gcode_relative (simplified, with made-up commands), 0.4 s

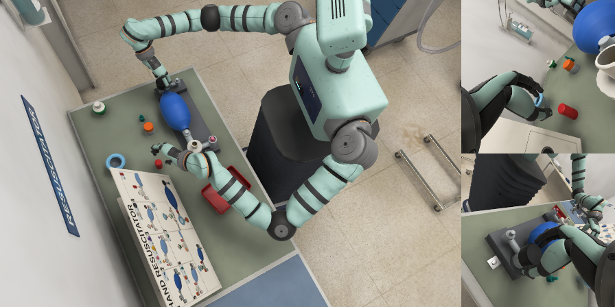R 518 -277 93, 0 1 -100, -43 90 1, 53, tips 13 7 105, 20 72 105, 5 72 106. L 584 22 99, 41 -17 -89, -56 73 -40, 35, tips 13 -16 105, 20 -63 105, 5 -63 105. Base. Camera 576 465 1156, -19 -34 -92, -95 30 8

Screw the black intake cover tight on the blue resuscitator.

T1 G91 G1 X-0.1 Y1.1 Z-1.3 A0.0 B0.0 C0.0 S44.6
T1 M100 (thumb) -0.1 3.9 0.0
T1 M100 (index) 0.0 -4.9 0.0
T1 M100 (middle) 0.0 -4.8 0.0
